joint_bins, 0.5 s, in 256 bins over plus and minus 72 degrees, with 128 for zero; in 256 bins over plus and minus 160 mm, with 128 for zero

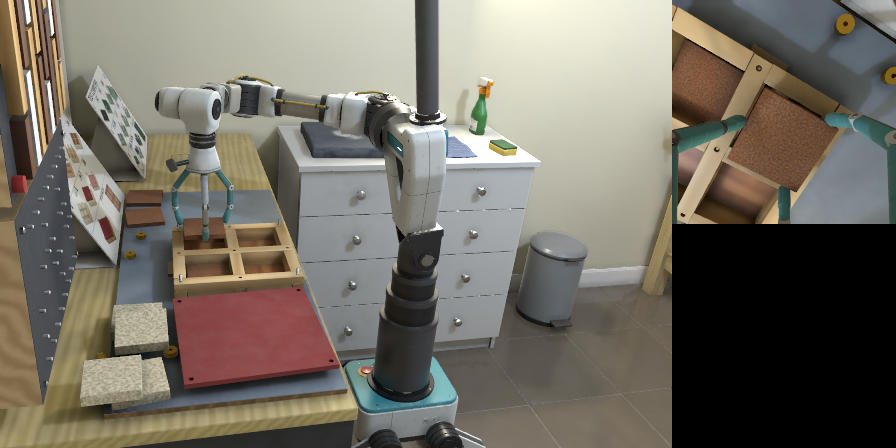R joints 100 28 -80 90 -89 100 -27, 553 -31 91, 0 0 -100, 0 -100 0, 105, tips 0 -56 200, 53 30 199, -51 30 199. Torso joints 240. Base. Camera 632 1401 784, -25 -87 -43, -97 24 7

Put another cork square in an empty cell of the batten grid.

128 128 128 128 128 128 128 131 128 128 128 127 129 128 128 128 128 128 128 128 128
